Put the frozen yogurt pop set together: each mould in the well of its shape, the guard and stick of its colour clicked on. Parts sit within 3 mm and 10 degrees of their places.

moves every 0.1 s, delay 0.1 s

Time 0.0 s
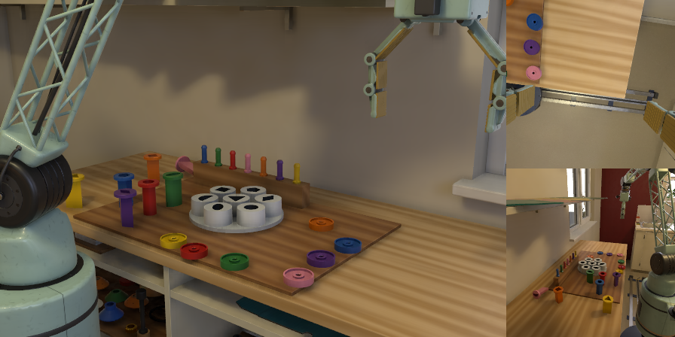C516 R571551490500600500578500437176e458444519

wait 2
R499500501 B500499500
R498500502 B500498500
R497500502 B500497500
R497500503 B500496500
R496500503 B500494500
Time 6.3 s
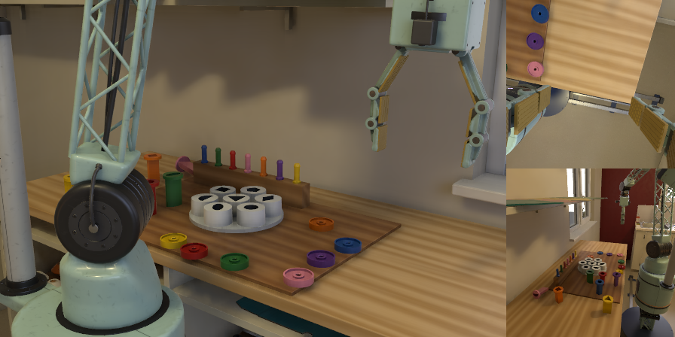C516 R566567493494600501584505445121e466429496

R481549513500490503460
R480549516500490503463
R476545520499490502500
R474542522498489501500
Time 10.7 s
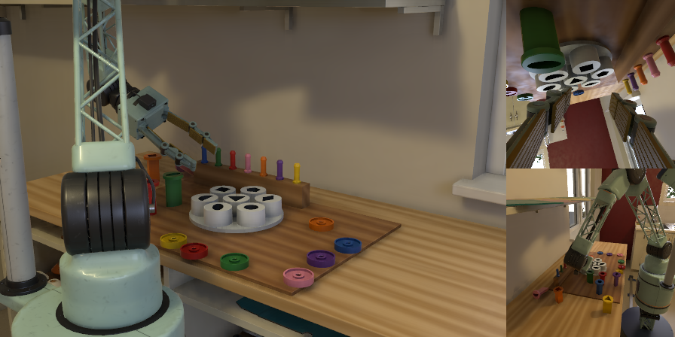C516 R462600644578544456560465572070e413472607

R479494551496495496500
R478495551496495497500
R479496551496496498500
R479497552497496498500
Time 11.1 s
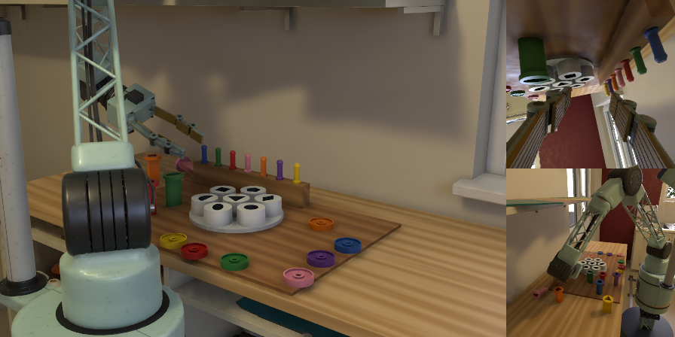C516 R453598665581539457556468577070e406484617

R479498552498497499500
R479499552498497499500
R481501552499497500500
R482504552500498501500
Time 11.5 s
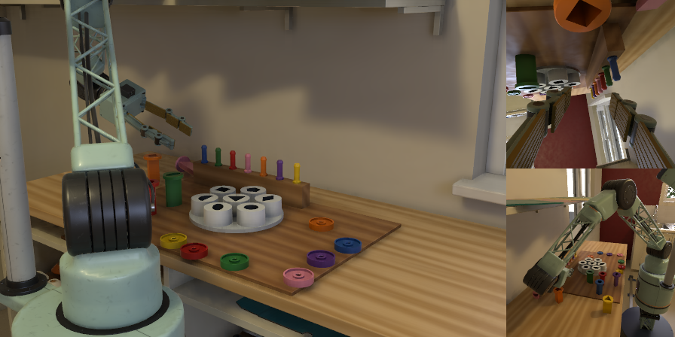C516 R443597686582539458554471579070e401499627

R484506552502499503500
R486509553503500505500
R492513551505501508500
R498518549506503511500
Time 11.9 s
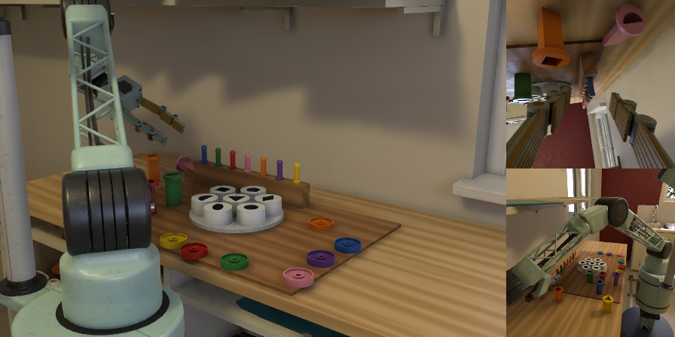C516 R436601707577547457559474576070e400516638

R506522543506505514500
R511524535506506516500
R516525527506506516500
R517525522506506516500
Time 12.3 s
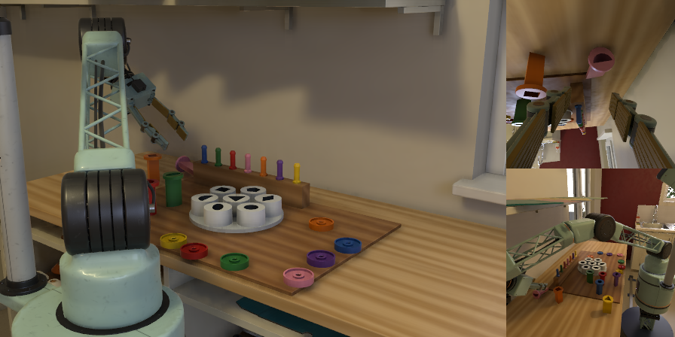C516 R439610722561565455570482569070e409532647

R514523516505505512500
R510518509504503508500
R504511504
hold
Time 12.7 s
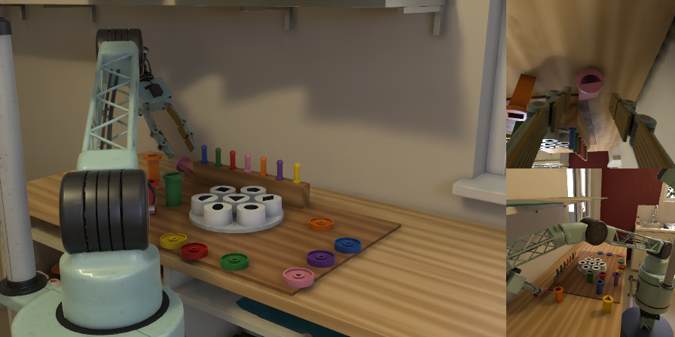C516 R442618727550574455576488564070e416536650

hold
hold
R500500500
hold
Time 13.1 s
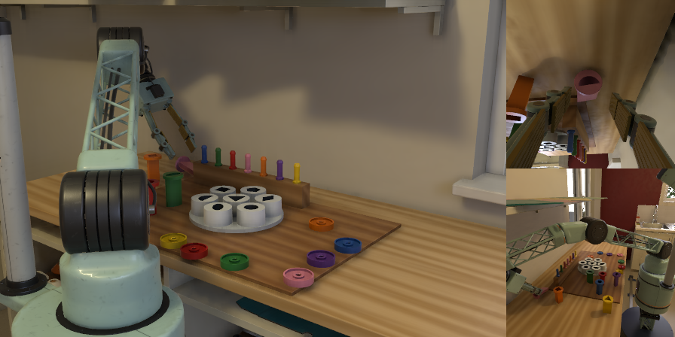C516 R443618727550574455575488564070e416535649

R500502499499500503500
R501505498498499507500
R502510498498499510500
R501514498499499510500
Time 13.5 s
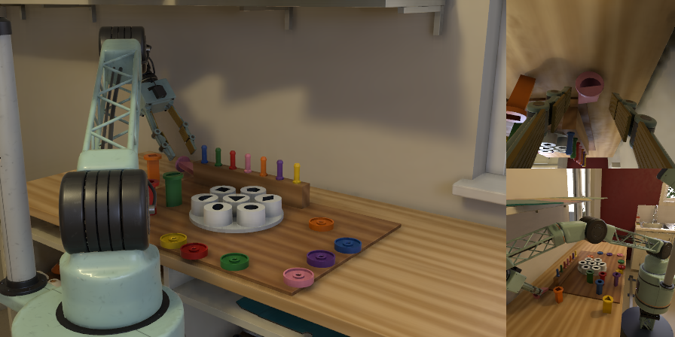C516 R443620726545577454575495566070e419534649

R501516499499499507500
R501516499
R500514500
R500510500
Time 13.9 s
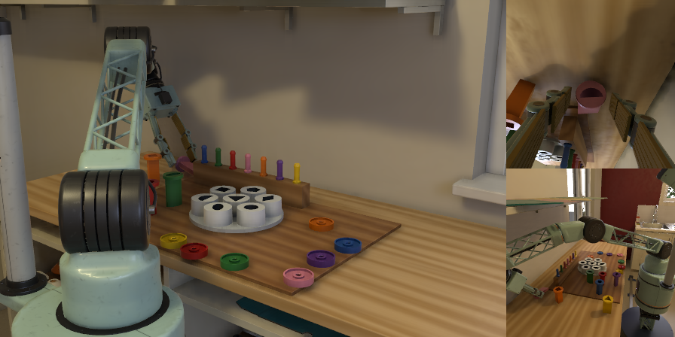C516 R443627726541579454575500566070e421536650

R500505500
hold
hold
R499499500501500500470
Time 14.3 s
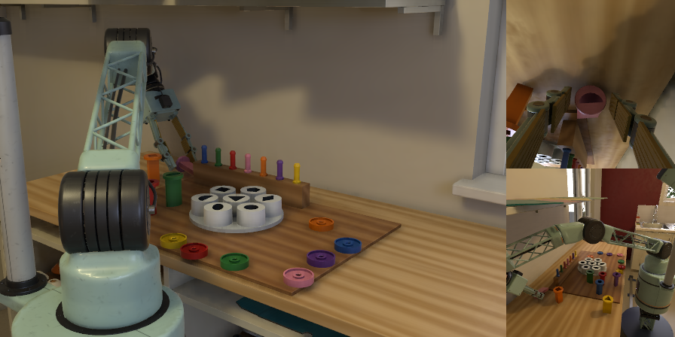C516 R443628726541579454575500566070e421536650

hold
R500500500
hold
hold
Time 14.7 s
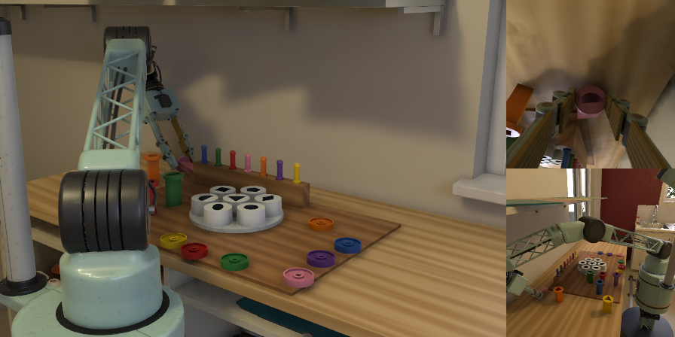C516 R443628726541579454575500566052e421535650

hold
R500500500500500500490
R500496499499500499490
R499489499499499498490
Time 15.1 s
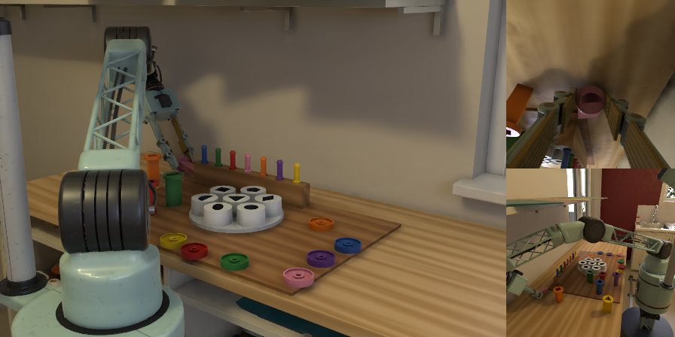C516 R443627726541579454575500566049e421535650

R497481495498497495500
R495474490496495490500
R495479490495496489500
hold
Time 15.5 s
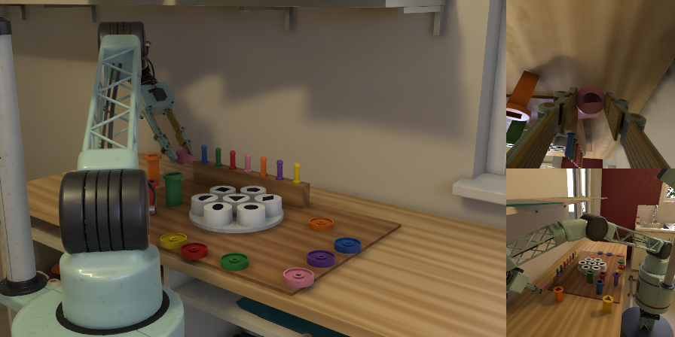C516 R441619723550573454571495570049e415531648

hold
hold
hold
hold
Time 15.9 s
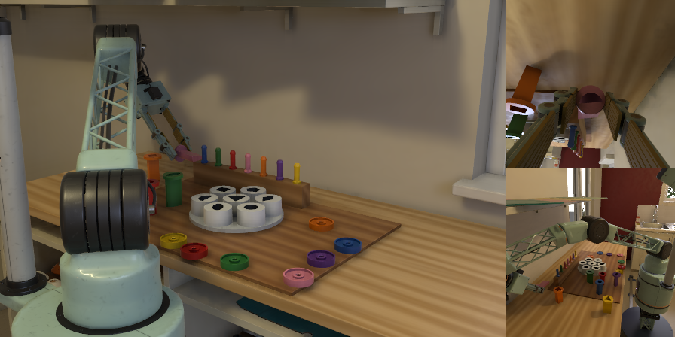C516 R441618723552571452571495570049e415534648

R499496497499498497500
R498490493498497494500
R494482485496495490500
R492476477493494487500
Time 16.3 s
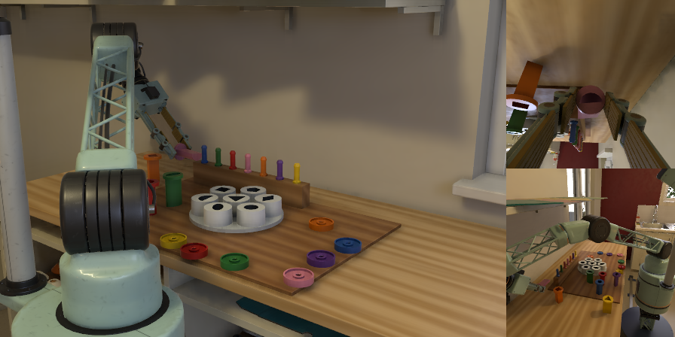C516 R441615720558566453568492573049e411530647

R490472466492493485500
R491472457491494486500
R492474450492496490500
R493478448493498495500
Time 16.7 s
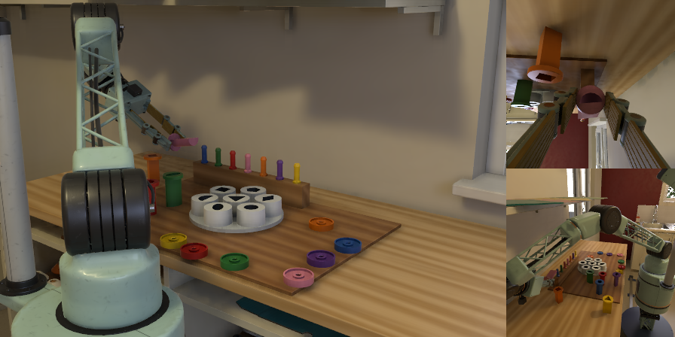C516 R437605703574549454558487580049e402515638

R495482445494501499500
R495485445495503502500
R497489444495504504500
R499490443495505505500
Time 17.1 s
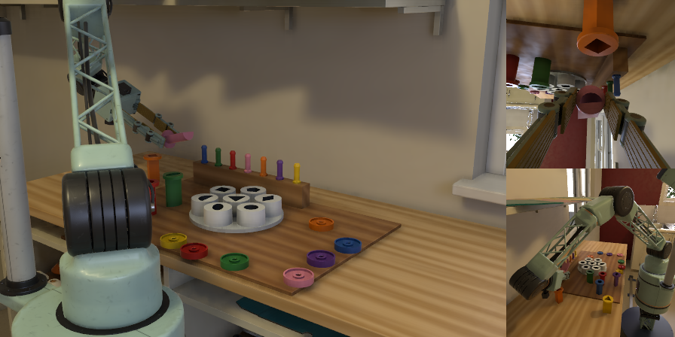C516 R436599681575544452557492582049e400497626

R501493443496505506500
R502496444496506507500
R503499443496506508500
R505502444497506508500
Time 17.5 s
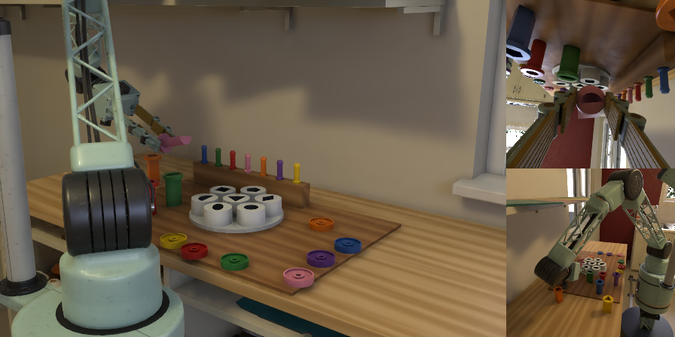C516 R437597658570547447560501580049e403482615

R507504443497506509500
R509507444497507510500
R511509445497507511500
R511510446498507512500
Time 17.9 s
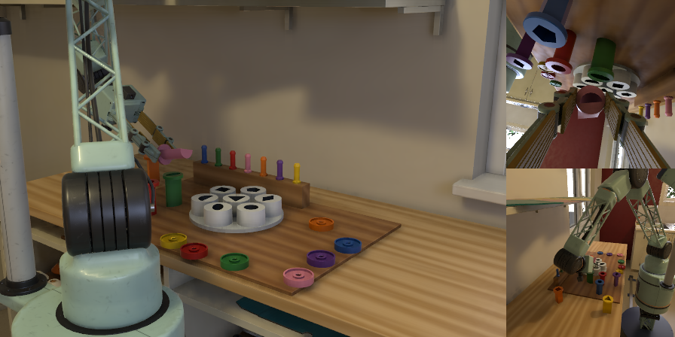C516 R441600635561552441564511576049e410471605

R511511446499507513500
R511512446500508514500
R510512445502508515500
R509511445504508516500
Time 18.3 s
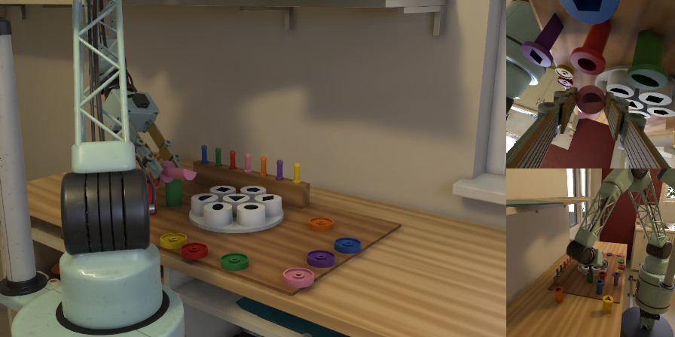C516 R446605612546561436568523570049e420461595

R507509448506508518500
R505506452507508519500
R502503456509508519500
R501502461510508518500
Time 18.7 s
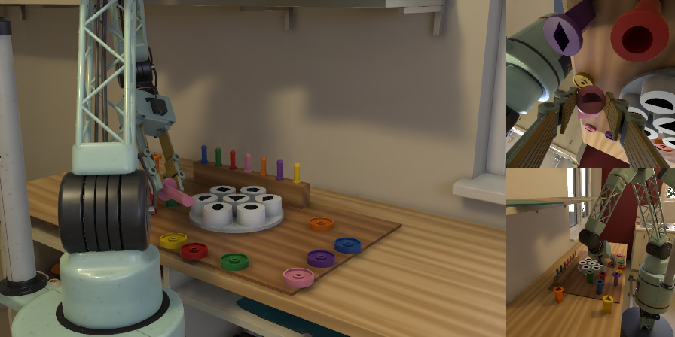C516 R449608592524575439567533566049e433448577

R501501465510508517500
R502500469510507517500
R503498473510507516500
R504498476510506516500
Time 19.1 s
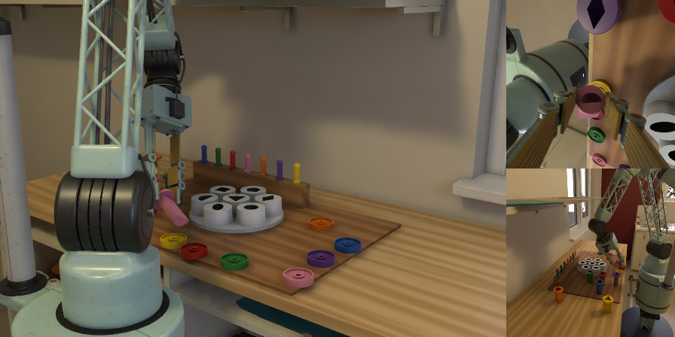C516 R449609579498586449565539565049e444438556

R505497481510506515500
R506497484510506514500
R507496489510505513500
R507496493510505512500
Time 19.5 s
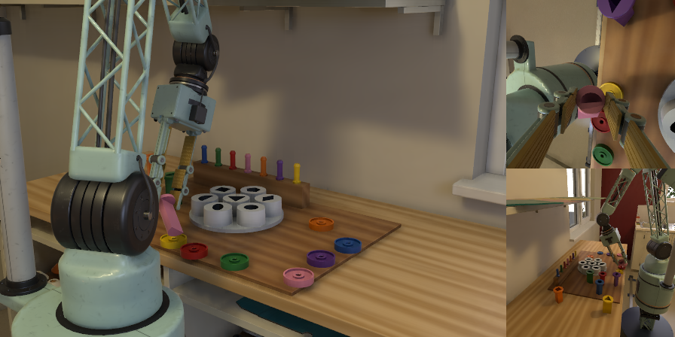C516 R452608572475590464562544566049e452434541

R508495496510505511500
R509494500511505510500
R511492504512505509500
R511491509514506508500
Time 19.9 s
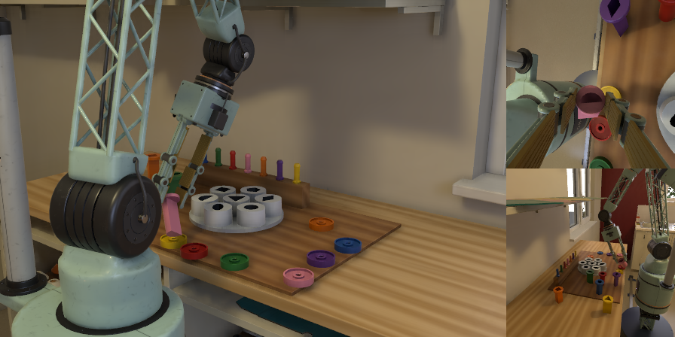C516 R456605572458589481560542568049e457432531

R512490514515507507500
R513489519516508506500
R513488523516508505500
R513487526517508504500
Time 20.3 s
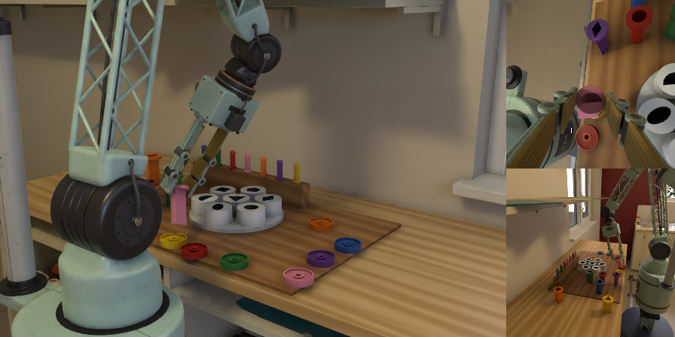C516 R461600579449586506563533570049e460431524

R514487530518508503500
R515487534519508502500
R515488539519507501500
R515490546519506499500
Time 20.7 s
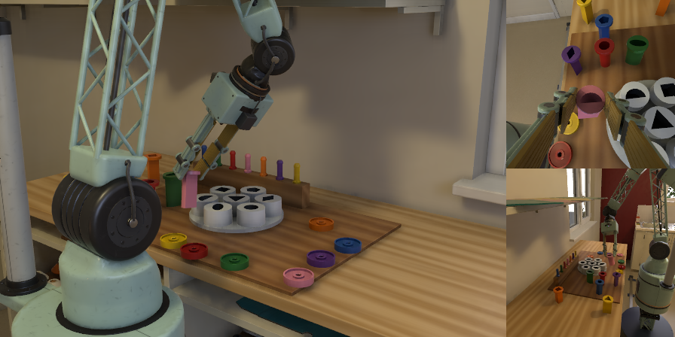C516 R467595593447579531569518570049e462431521

R514495548517503498500
R511501545513501496500
R508506534509500496500
R504511520505500497500
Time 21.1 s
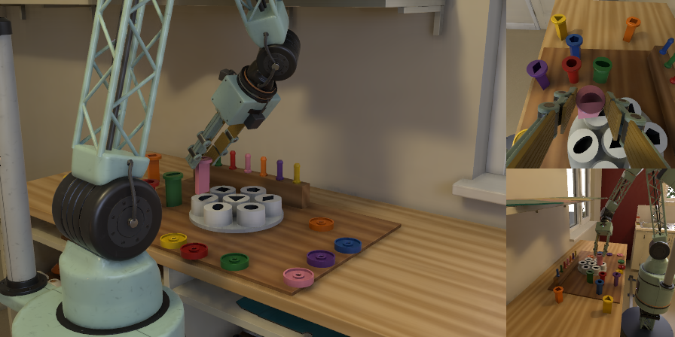C516 R471595611451575544569503572049e468433528

R501511508503501498500
R499507502
hold
hold
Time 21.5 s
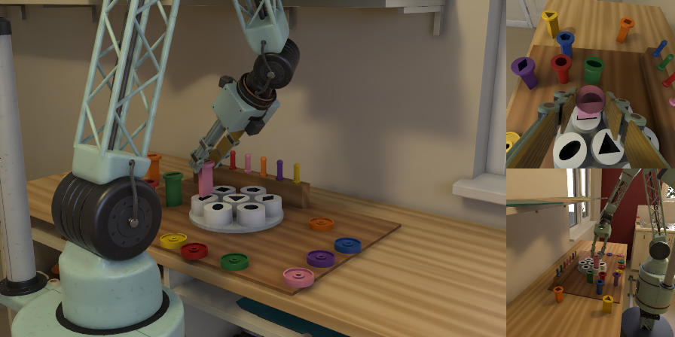C516 R472598613452574547570500571049e469434530

hold
R500502500500500501500
R500503499
R500505499501500501500
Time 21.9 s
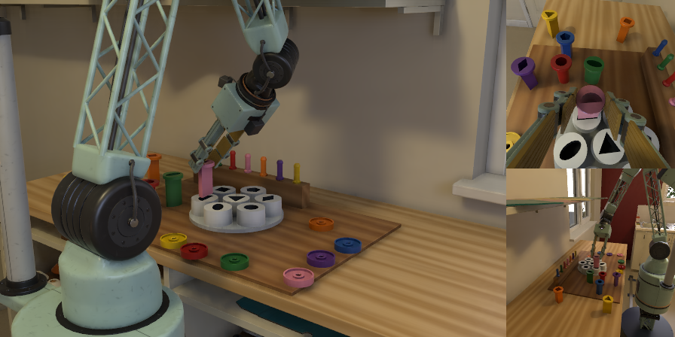C516 R472598613452574547570501571049e470434531

R499507499
R499510500
R500513500
R500517500
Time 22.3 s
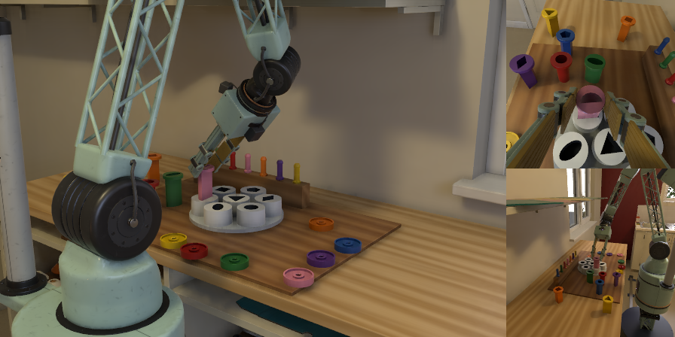C516 R472602613452574547570500571049e474435534

R500519500
R500517500
R500512500
R500507500
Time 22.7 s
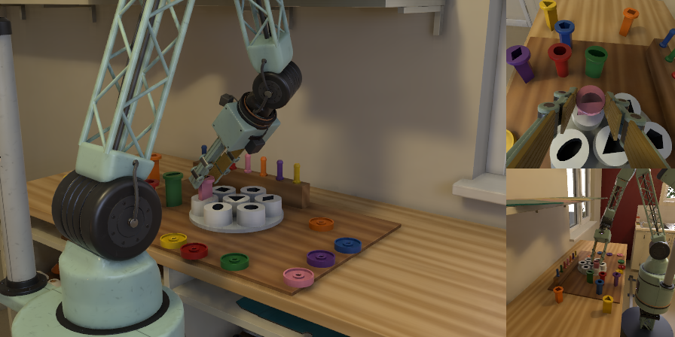C516 R472609613451573547570501571049e480438540

hold
hold
R500501500499500500500
hold
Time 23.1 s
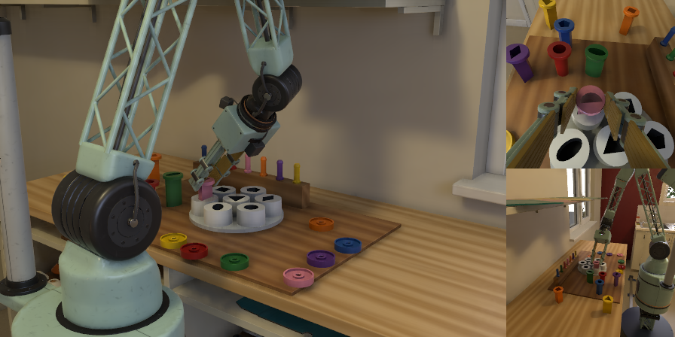C516 R472609613451573548570501571049e480439540

R500501500500500500512
hold
hold
hold
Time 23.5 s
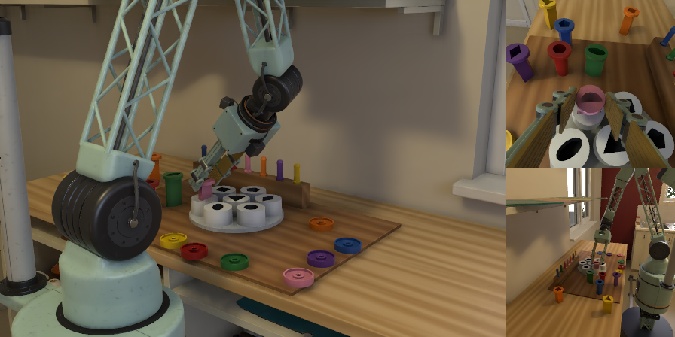C516 R472610613451573548570500571062e481439540

R500499500
R500496500
R500491500
R500483500
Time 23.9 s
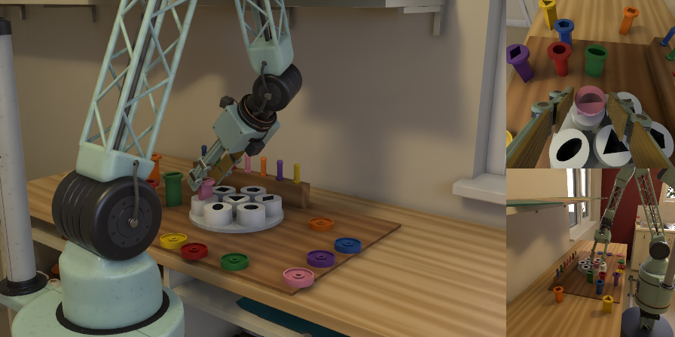C516 R472608613451573548570501571062e479438539

R500477500
R499480499
R500486500
R500494501
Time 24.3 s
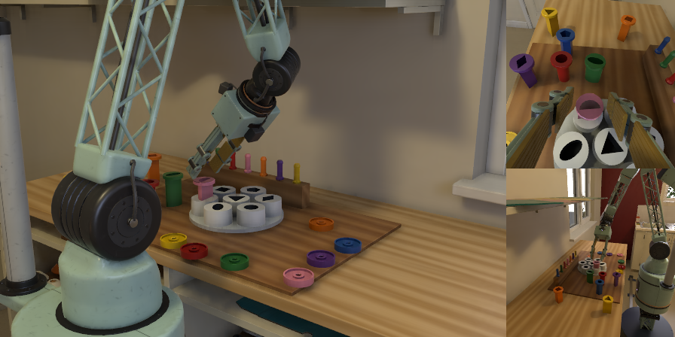C516 R472600613452574547570500571062e472435532

hold
hold
hold
hold
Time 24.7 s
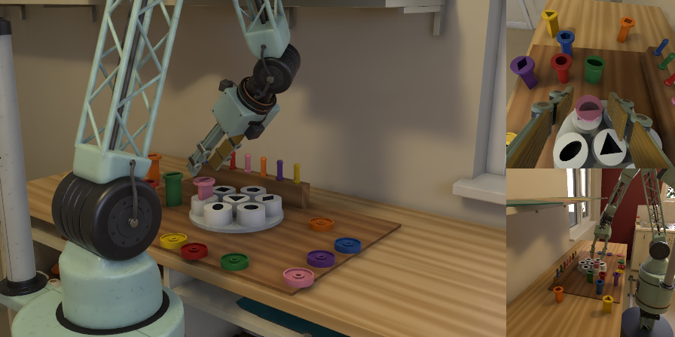C516 R471600613451573547570501571062e472435532

B500503500
B500509500
B500515500
B500522500
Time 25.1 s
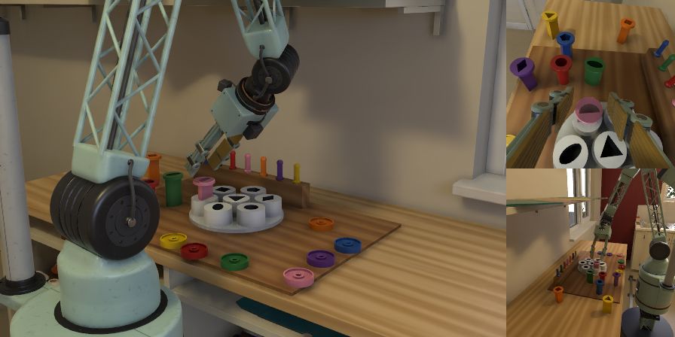C516 R469600615451573548570501571062e470435534

B500528500
B500534500
R500500500 B500540500
B500545499
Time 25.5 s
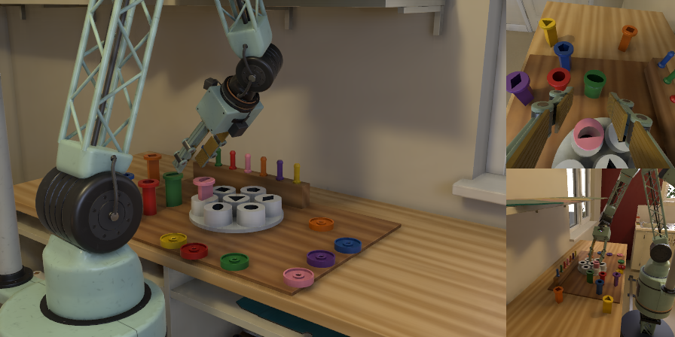C516 R459600623451573548570501571062e459435542

B500550499
B500555500
B500559500
B500562500
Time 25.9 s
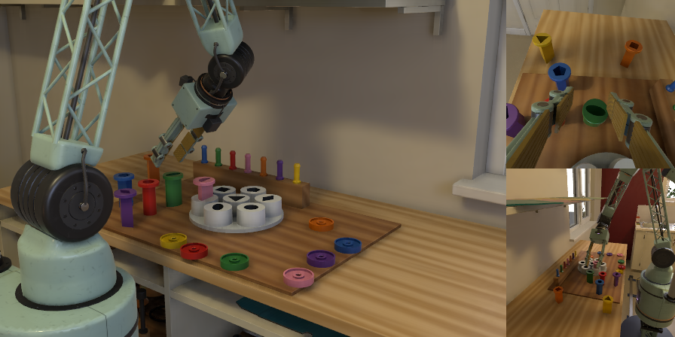C516 R442600637451573548570501571062e442435556

B500565499
B500568499
B500571500
B500572500
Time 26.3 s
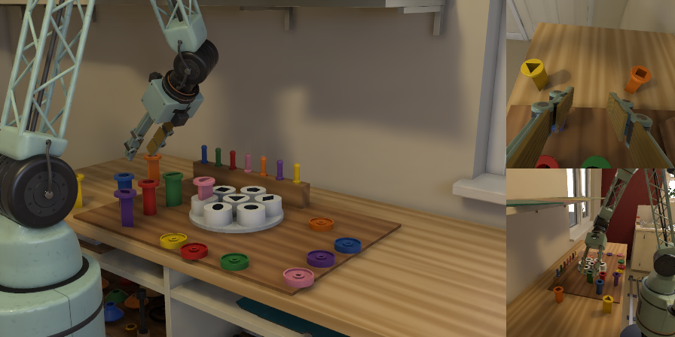C516 R421600654451573548570501571062e421435574

B500573500
B500573499
B500573499
B500572500
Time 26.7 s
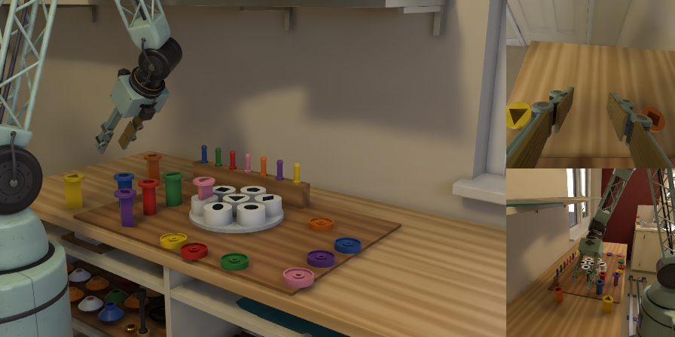C516 R397600673452573548571501571062e397435593

B499571500
B499570500
B500568499
B500564499
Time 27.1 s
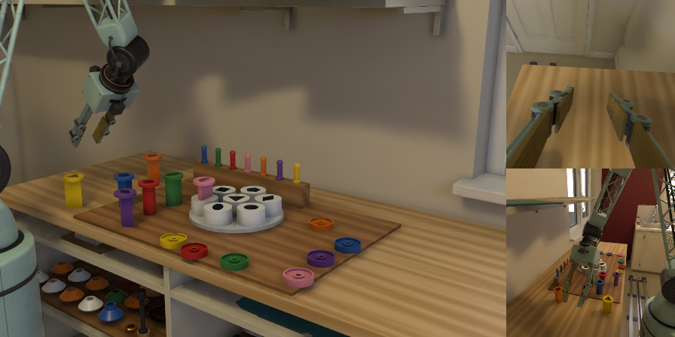C516 R375600691452573548571501571062e375434611

B500560500
B500556500
B500552500
B499547500
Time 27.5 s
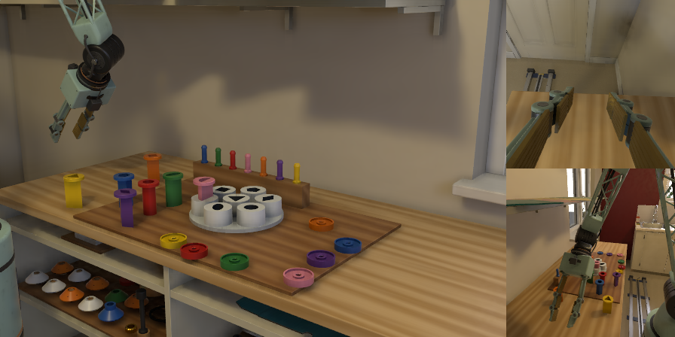C516 R357600706452573548571501571062e357435626

B499542500
B500536499
B501530499
B500524500
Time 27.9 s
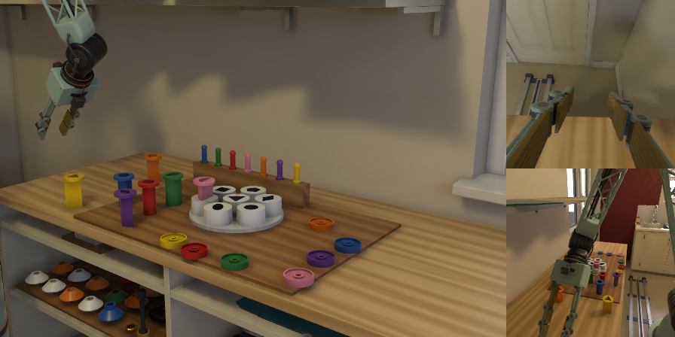C516 R345600716452573548571501571062e345434635

B499518500
B500512500
hold
hold
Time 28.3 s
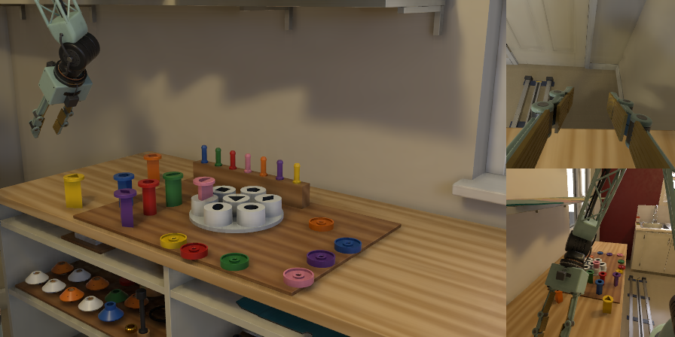C516 R341600720452573548571501571062e341434639

hold
hold
hold
hold
R500495500500500500508
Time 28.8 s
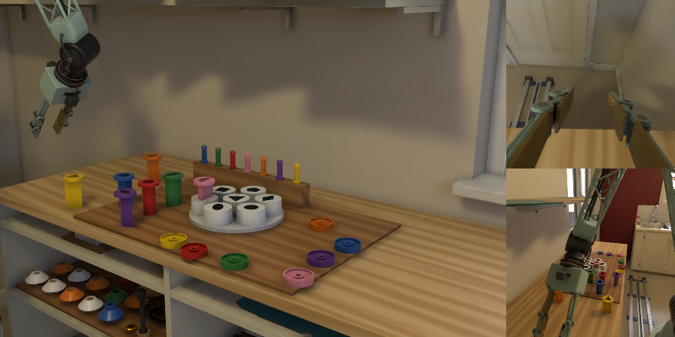C516 R341600719452573548571501571062e341435639

R501490498
R504489492
R509492484
R515495471
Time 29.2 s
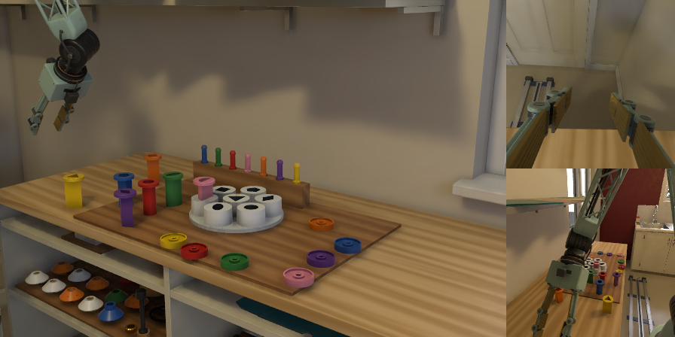C516 R342596717452573548571500571070e338433634

R520497460500499501500
R524500454500498501500
R526502453500497500500
R525503452499496500500
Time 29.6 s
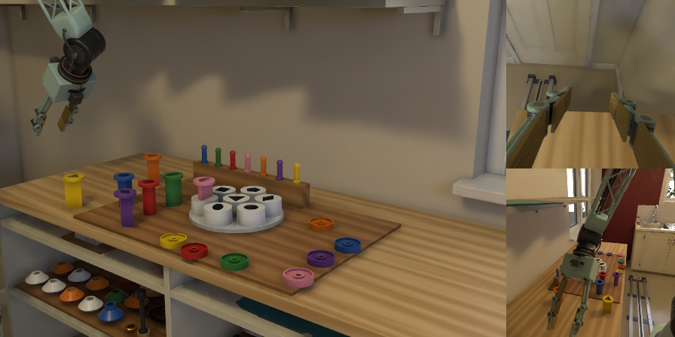C516 R351595701451572549570499571070e342433626

R525503451
R525503452498497500500
R525504452498496500500
R525504453
